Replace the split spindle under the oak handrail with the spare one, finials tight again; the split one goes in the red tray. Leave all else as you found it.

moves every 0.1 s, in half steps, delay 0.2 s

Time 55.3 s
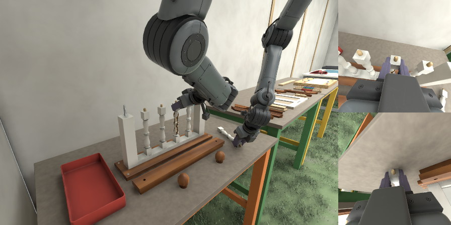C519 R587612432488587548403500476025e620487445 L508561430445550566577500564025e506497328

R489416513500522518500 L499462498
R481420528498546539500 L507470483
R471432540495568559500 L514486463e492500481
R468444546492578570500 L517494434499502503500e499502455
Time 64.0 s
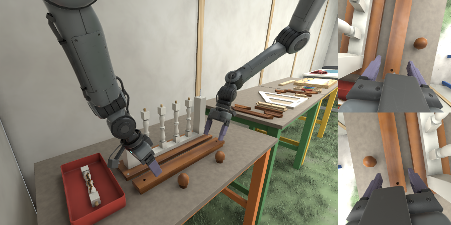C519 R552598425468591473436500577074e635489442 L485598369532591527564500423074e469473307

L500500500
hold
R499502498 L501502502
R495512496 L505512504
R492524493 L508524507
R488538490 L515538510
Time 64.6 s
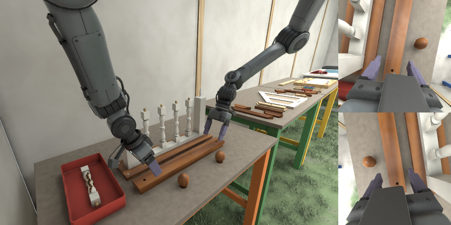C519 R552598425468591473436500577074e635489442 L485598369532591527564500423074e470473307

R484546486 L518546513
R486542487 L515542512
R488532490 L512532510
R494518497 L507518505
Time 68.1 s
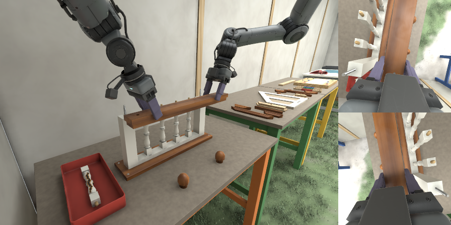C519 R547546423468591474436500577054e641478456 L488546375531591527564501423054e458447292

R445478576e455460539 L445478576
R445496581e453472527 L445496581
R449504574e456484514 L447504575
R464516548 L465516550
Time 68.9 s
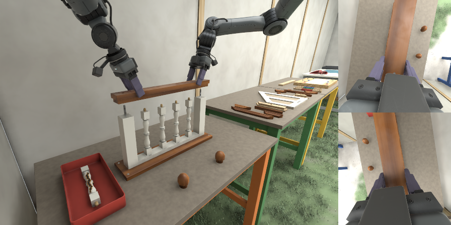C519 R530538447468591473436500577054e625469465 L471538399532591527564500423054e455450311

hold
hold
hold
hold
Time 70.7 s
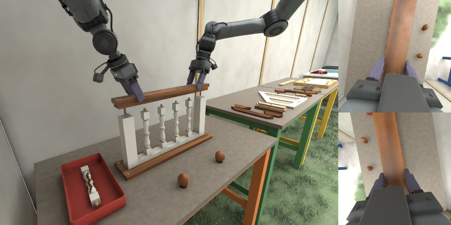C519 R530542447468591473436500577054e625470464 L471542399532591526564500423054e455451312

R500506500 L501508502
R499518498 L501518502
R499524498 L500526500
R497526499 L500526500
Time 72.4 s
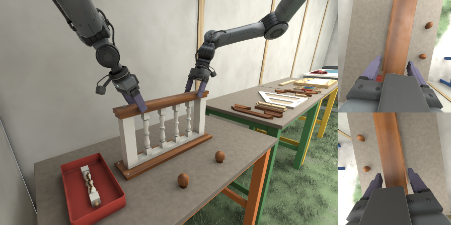C519 R530551447468591473436500577074e624473462 L471551399532591527564500423074e457456314

L499500498
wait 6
R503500501
hold
hold
hold
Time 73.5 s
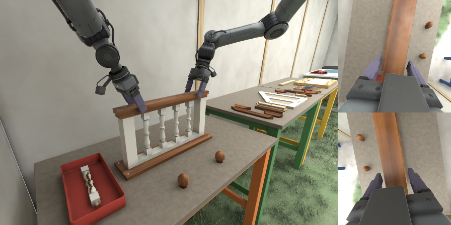C519 R530551447468591473436500577074e624473462 L471551399532591527564500423074e457456314

R507480505 L493480495
R517460507 L490460485e489472479
R533450489502500499500 L504450464499500503500
R549456461504500495500 L528456442496500505500
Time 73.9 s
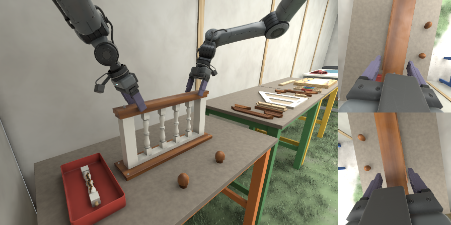C519 R531548448468591473436500577074e625472462 L470548398532591527564500423074e457455313

R561480427505500493500 L560480425494500505500
R563504408506500490500 L579502422493500508500
R558524400508500489500 L586524423491500509500
R552542405510500488494 L584540431489500510494
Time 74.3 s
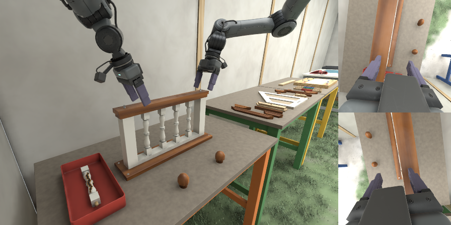C519 R542541437471593476436500577074e634470463 L479541385528593524564500423074e455448302

R541562415510498488500 L576562442489500513500
R530580428511498487500 L564582455490500515500
R519596442510500485500 L552596470489500513500e520556530
R510604454510500485500 L541604483489500513500e524562542
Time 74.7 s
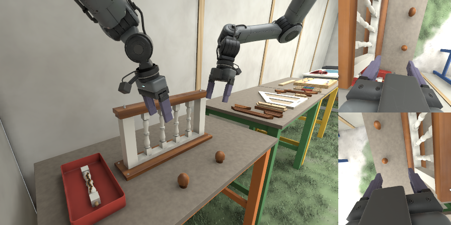C519 R553552417480596483436500577070e636477457 L496552371519597516564500423074e459452296

R505608461513500486500 L536606490490500515500e532568544
R503608462513500486500 L536608488490502515500e539568545
R505608461511500487500 L535608486490500515500e545566546
R503602467510500488500 L533602489490500515500
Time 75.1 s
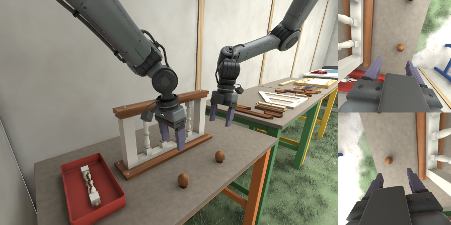C519 R555576407491599492436500577068e629486447 L506575367510599508564500423068e464465303

R502580474509500491500 L528580492492500511500
R501552481506500495500 L518554495495500507500
R500526491 L505528497
R500508500502500499500 L502508499498500501500
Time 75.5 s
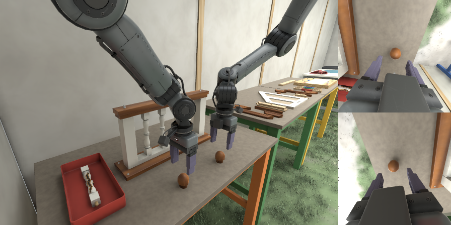C519 R555595400499600499436500577068e619492436 L512595364501600501564500423068e474478313

hold
hold
hold
R500516500 L501516502
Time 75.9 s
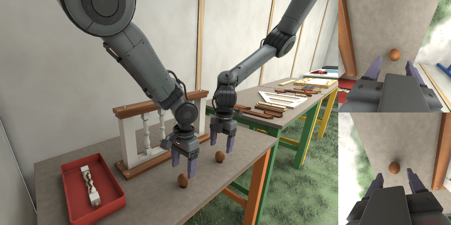C519 R555598400500600500436500577068e617493434 L513598364500600500564500423068e476481315

R499536498 L501536502
R499550498 L503550501
R499556498 L500556500
R498550501 L500550500
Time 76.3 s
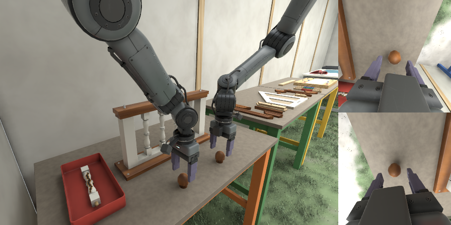C519 R555603400500600500436500577068e615493433 L513603364500600499564500423068e478482316

R500538500 L502538499
R500522500 L500522500
hold
L499500503
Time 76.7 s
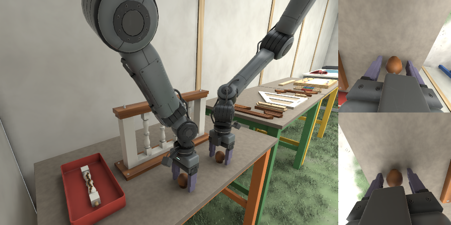C519 R555613400500600500436500577068e610495428 L513613364500600499564500423068e484487320

R500498500500500500460 L501500502500500500460
R500500500500500500460 L501500502500500500460
R500500500500500500460 L500498500500500500460
hold
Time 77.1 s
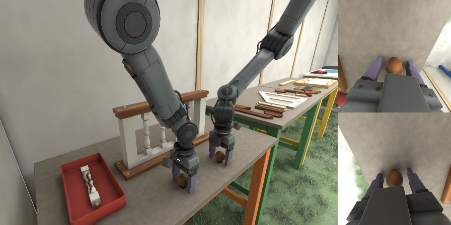C519 R555613400500600500436500577068e610495427 L513613365500600499564500423068e484487320

R500500500500500500460 L498500501500500500460
R500500500500500500460 L500500500500500500460
R500500500500500500490 L500500500500500500490
R500500500500500500490e494498505 L500500500500500500490
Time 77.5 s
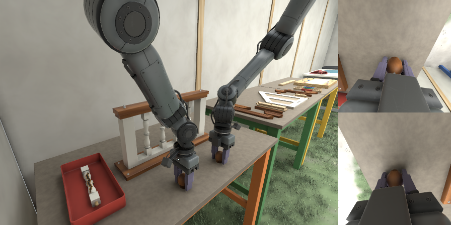C519 R555613400500600500436500577041e610495427 L513613365500600499564500423041e484487320

R500500500500500500490 L500500500500500500490
hold
hold
hold
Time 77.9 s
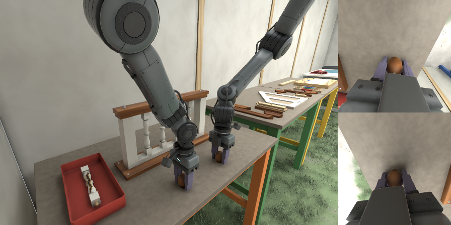C519 R555613400500600500436500577041e609495428 L513613365500600499564500423041e484487320

hold
R500480500 L500480500
R500458500 L500456500
R500430504500492500500 L496428500500494500500e462468475
R499408507500478500500 L492404502500486500500e455460467
R499398516500450500500 L481392503500472500500e458460459
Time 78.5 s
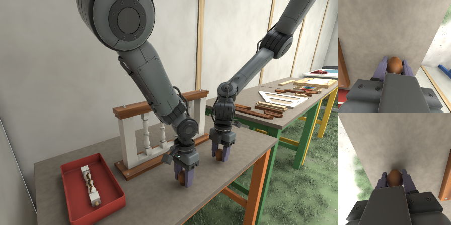C519 R555609400500600500436500577041e612494430 L513608365500600500564500423041e482485318

R501398524499424498500 L474390502500460500500
R504400529499412498500 L470390502500452500500
R504400529499406498500 L468390503500450500500
R504400529502404499500 L466390504499450498500
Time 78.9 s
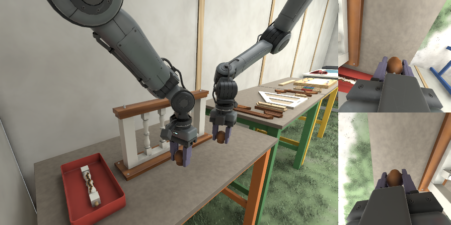C519 R555587403499600500413499550041e615488443 L509586365500600500578500437041e473477309

R502402530502404499500e462430565 L466390504497448499500e472464494
R502404530501404497500e439396577 L463392506498446501500e465458507
R501404536501404497500e430374577 L456396512498444501500e454440520
R500412538499404498500e443374564 L445404520497440499500e447426528
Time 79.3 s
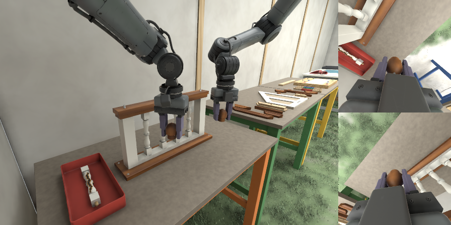C519 R556565409499600500402499481041e610476456 L503561366500600500596500470041e467469304

R497422542499402498500e471394547 L435412527499436498500e452420530
R492432549501404497500 L426428536500434500500e460422528
R487440552501404497500 L420442545500434500500e468428530
R483450558500404500500 L414454552499436498500e475436534
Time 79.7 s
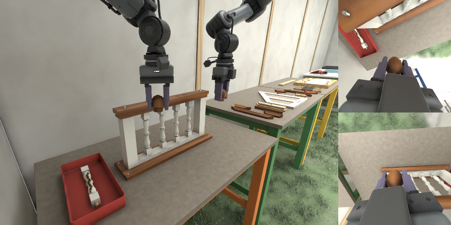C519 R556546417499600500439499420041e600451471 L491540370500600500599500515041e457454308

R481456562500404500500 L412464556500438500500e479440538
R477464568500406500500 L413478555500442500500e485448544
R472472571500406500500 L421488551500450500500e491464539
R472476571500404500500 L447508537501470502500e498490530
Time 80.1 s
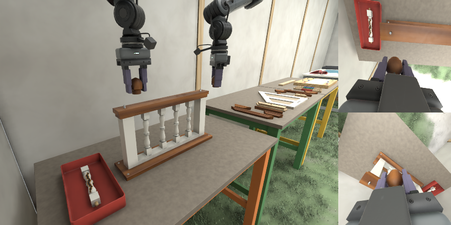C519 R552534430500600500508500400041e601436476 L472530381500600500580500560041e451439315

R472478571500406500500 L475526522501490502500
R473486573500410500500e505474504 L493524508
R472496567500420500500e498484501
R477514546500450500500
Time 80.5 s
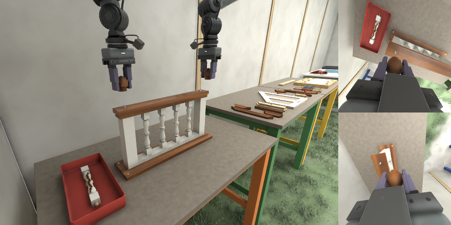C519 R546529445500600500571500430041e603426478 L460531389500600500563501577041e450435322

R485528524
R493522508
hold
hold
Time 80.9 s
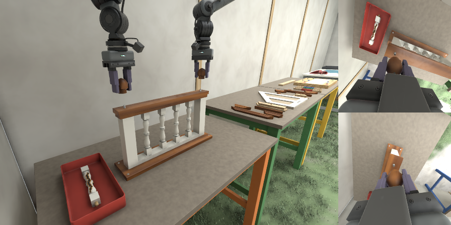C519 R541531456500600500592500462041e601425478 L460532389499600500564500577041e450436323

R500498500500498500500
R500500500
hold
hold
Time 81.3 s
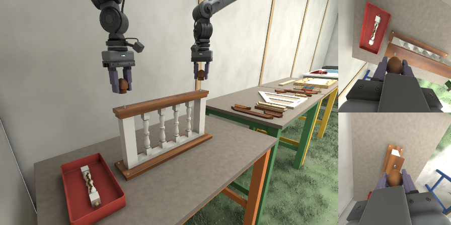C519 R541532456500600500593500462041e601426478 L460532389500600500564500577041e450436322

hold
R500516500 L500518500
R502536499 L501536502
R504546498 L500546500
R500546500 L500546500
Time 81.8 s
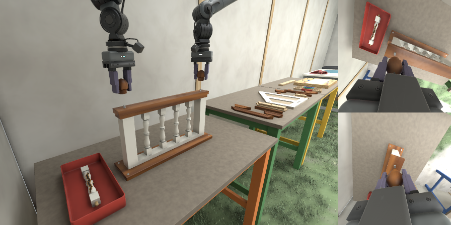C519 R541533457500600500593500462041e601427478 L460533389500600500564500577041e450437323

R497534499 L500536500
R499522498 L500522500
R500516500 L498516501
R500514500 L500514500
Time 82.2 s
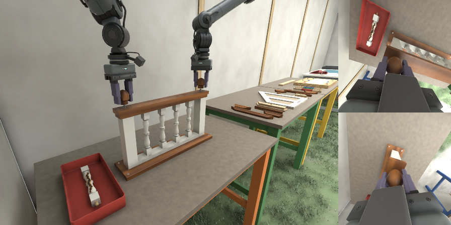C519 R541543456500600500593500462041e599432476 L460543389500600500564501577041e451441325

R500508500 L500508500
hold
hold
R499504498500546500500 L500504500500544500500
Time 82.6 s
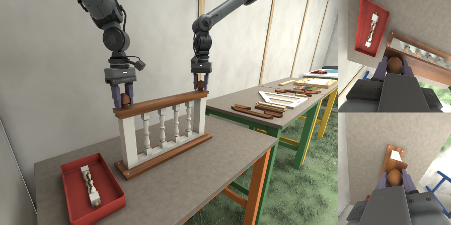C519 R541545456500600500593500462041e599434476 L460545389500600500564500577041e452442325

R499504498500592500500 L500504500500590500500e497484511
R499504498500608500500 L500504500500608500500
R499504498500610500500 L500504500500610500500
R500504500500610500500 L500504500500610500500
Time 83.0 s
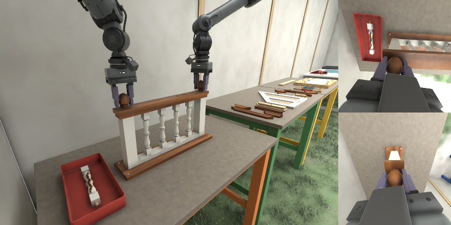C519 R541545456500600500568500427041e600436476 L460545389500600500590500544041e451441326

R500504500500610500500 L500504500498610501500e496480514
R500504500500612500500 L500504500498612501500
R500504500500610500500 L500504500500610500500
R500504500500610500500 L500504500498610501500e499482519
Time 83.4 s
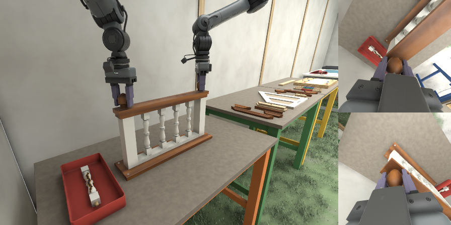C519 R541545456500600500493500400041e604443475 L460545389500600500593500464041e451437328

R500504500500610500500 L500504500498610501500
R500504500500612500500 L500504500500610500500
R500504500500610500500e506516495 L500504500500610500500e499480519
R500504500500610500500e500502500 L500504500498610501500
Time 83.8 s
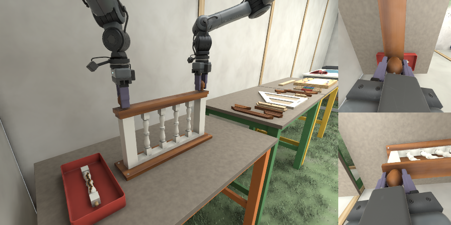C519 R541545456500600500422500437041e606448474 L460545389500600500536500407041e450433330

R500504500500612500500e500502500 L500504500498612501500
R500504500500610500500e500500500 L500504500498612501500e500494509
R500504500500610500500e499502498 L500504500498610501500
R500504500500610500500e500500500 L500504500498610501500e502504504
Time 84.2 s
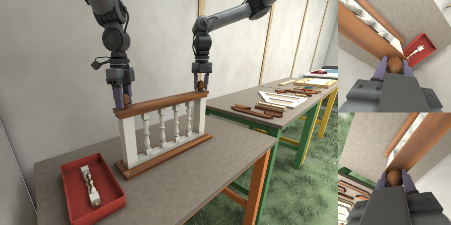C519 R541545456500600500401500515041e607450473 L460545389500600500456500410041e450428333

R500504500500612500500 L500504500498610501500
R500504500500610500500e500502500 L500504500498610501500e504504503
R500504500500610500500e500500500 L500504500498610501500
R502504499500610500500e498496501 L500504500498610501500e501504502
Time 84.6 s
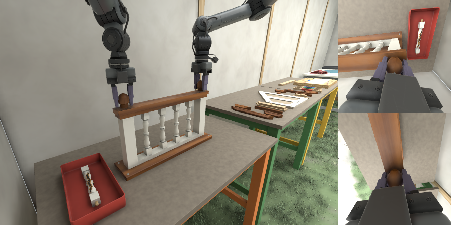C519 R541545456500600500444500583041e607451473 L460545389500600500404500471041e450428334

R502504499500610500500 L500504500500610500500
R502504499500612500500e502504499 L500504500500610500500e501504502
R502504499500604500510e500500500 L500504500498604501510
R502504499500564500500 L500504500500566500500
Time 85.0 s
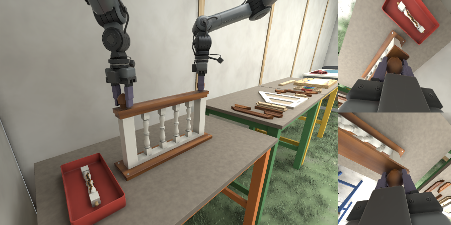C519 R541545456500600500523500597041e607451473 L460545389500600500414500551041e450428334

R502504499500524500500 L500504500500524500500
hold
hold
hold
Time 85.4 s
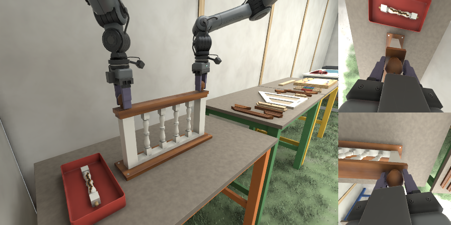C519 R541546456500600500558500581051e607451473 L460546389500600500440500580051e450427335

R500500500500492500500 L500500500500492500500
R500500500500454500500 L500500500500454500500
R500500500500414500500e490476507 L500500500500414500500
R500500500500396500500 L499500498500396500500
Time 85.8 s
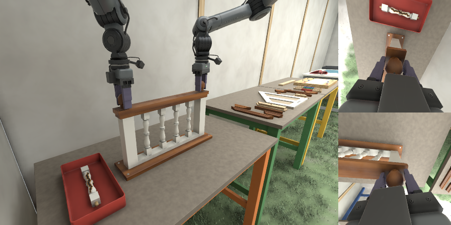C519 R541546456500600500553500585051e607451473 L460546389500600500434500575051e450427335

R498500501500392500500 L497500499501392502500
R500500500500390500500 L500500500501392502500
R500500500500390500500e488472507 L500500500500390500500
R498498501500392500500 L500500500500390500500
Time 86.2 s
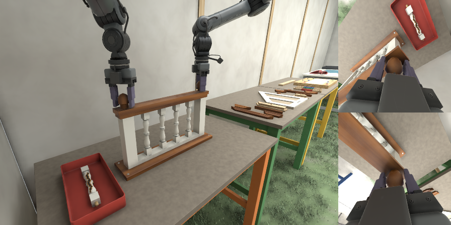C519 R541546456500600500477500597051e605446474 L460546389500600500400500507051e450432331

R498498501500392500500 L500500500500392500500
R502500499500392500500e486472503 L500500500500392500500
R502502499500392500500 L500502500500392500500
R500500500500392500500 L500500500500392500500
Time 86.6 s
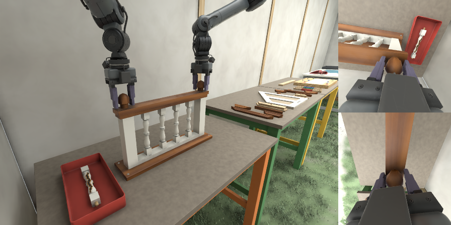C519 R541546456500600500413500549051e602440475 L460546389500600500427500432051e450436328

R500500500500392500500e480470501 L500500500501392502500e503514492
R500500500500390500500 L500500500501390502500
R498498501500390500500 L501500502500390500500
R500498500500392500500 L500500500500392500500
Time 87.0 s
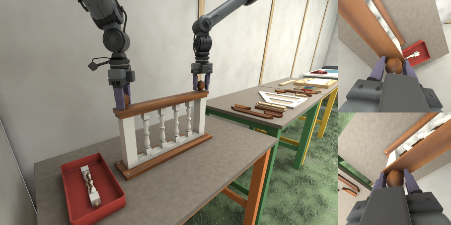C519 R541546456500600500405500470051e599434476 L460546389499600500501500400051e451440326

R500500500500392500500e490484498 L500500500500392500500
R500500500500392500500e497498499 L500500500500392500500
R500500500500392500500e500498500 L500500500500392500500
R500500500500392500500e503500501 L501500502500392500500
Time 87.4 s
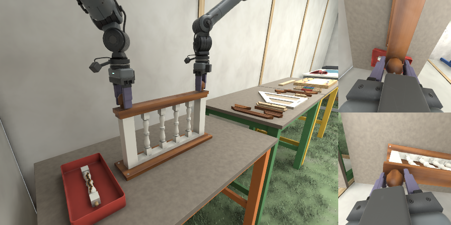C519 R541546456500600500458500409051e595429475 L460546389500600500574500433051e452444324

R500500500500390500500e500498500 L500500500500392500500
R500502500500392500500e500500500 L500500500500390500500
R500500500500392500500e503504501 L500500500500390500500
R500500500500392500500e500502500 L502502499501392502500
